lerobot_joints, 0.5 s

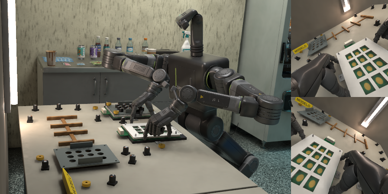R joints 104 9 -98 125 -122 97 -46, 377 49 29, 3 19 -98, 97 -26 -2, 64, tips 15 -9 122, 17 96 126, 6 44 74, -10 40 66, -21 39 60. L joints 72 76 -65 130 70 -60 47, 423 230 28, -7 -21 -98, -97 24 2, 64, tips 14 9 123, 16 -97 126, 7 -44 75, -10 -40 66, -22 -39 60. Torso joints 207. Base. Camera 1304 1399 568, -55 -79 -25, -83 56 6
{"right_j1.pos": 104.3, "right_j2.pos": 9.3, "right_j3.pos": -97.7, "right_j4.pos": 124.7, "right_j5.pos": -121.9, "right_j6.pos": 97.2, "right_j7.pos": -45.8, "right_grip.pos": 67, "right_thumb_x.pos": 14.6, "right_thumb_y.pos": -9.0, "right_thumb_z.pos": 122.2, "right_index_x.pos": 16.5, "right_index_y.pos": 96.2, "right_index_z.pos": 126.1, "right_middle_x.pos": 6.1, "right_middle_y.pos": 43.6, "right_middle_z.pos": 74.3, "right_ring_x.pos": -10.0, "right_ring_y.pos": 40.1, "right_ring_z.pos": 66.0, "right_little_x.pos": -21.0, "right_little_y.pos": 39.4, "right_little_z.pos": 59.9, "left_j1.pos": 72.2, "left_j2.pos": 75.6, "left_j3.pos": -64.8, "left_j4.pos": 130.2, "left_j5.pos": 69.6, "left_j6.pos": -59.9, "left_j7.pos": 47.2, "left_grip.pos": 67, "left_thumb_x.pos": 14.3, "left_thumb_y.pos": 8.5, "left_thumb_z.pos": 122.5, "left_index_x.pos": 16.1, "left_index_y.pos": -96.8, "left_index_z.pos": 125.9, "left_middle_x.pos": 6.6, "left_middle_y.pos": -43.9, "left_middle_z.pos": 74.9, "left_ring_x.pos": -10.1, "left_ring_y.pos": -40.2, "left_ring_z.pos": 66.3, "left_little_x.pos": -21.6, "left_little_y.pos": -39.2, "left_little_z.pos": 59.9, "t1.pos": 207.2, "forward.pos": 0.0, "left.pos": 0.0, "turn_left.pos": 0.0}

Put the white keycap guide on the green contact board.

{"right_j1.pos": 107.7, "right_j2.pos": 11.5, "right_j3.pos": -93.4, "right_j4.pos": 126.4, "right_j5.pos": -117.0, "right_j6.pos": 98.3, "right_j7.pos": -47.7, "right_grip.pos": 71, "right_thumb_x.pos": 15.5, "right_thumb_y.pos": -11.9, "right_thumb_z.pos": 123.4, "right_index_x.pos": 16.4, "right_index_y.pos": 101.9, "right_index_z.pos": 125.7, "right_middle_x.pos": 6.1, "right_middle_y.pos": 43.4, "right_middle_z.pos": 74.8, "right_ring_x.pos": -10.4, "right_ring_y.pos": 39.9, "right_ring_z.pos": 66.2, "right_little_x.pos": -21.1, "right_little_y.pos": 38.9, "right_little_z.pos": 59.8, "left_j1.pos": 75.8, "left_j2.pos": 76.4, "left_j3.pos": -61.5, "left_j4.pos": 129.2, "left_j5.pos": 76.7, "left_j6.pos": -63.5, "left_j7.pos": 43.9, "left_grip.pos": 70, "left_thumb_x.pos": 15.6, "left_thumb_y.pos": 11.2, "left_thumb_z.pos": 123.7, "left_index_x.pos": 17.0, "left_index_y.pos": -101.5, "left_index_z.pos": 125.5, "left_middle_x.pos": 6.3, "left_middle_y.pos": -43.7, "left_middle_z.pos": 75.1, "left_ring_x.pos": -10.1, "left_ring_y.pos": -40.2, "left_ring_z.pos": 66.4, "left_little_x.pos": -20.6, "left_little_y.pos": -38.4, "left_little_z.pos": 59.9, "t1.pos": 207.3, "forward.pos": 0.0, "left.pos": 0.1, "turn_left.pos": 0.0}
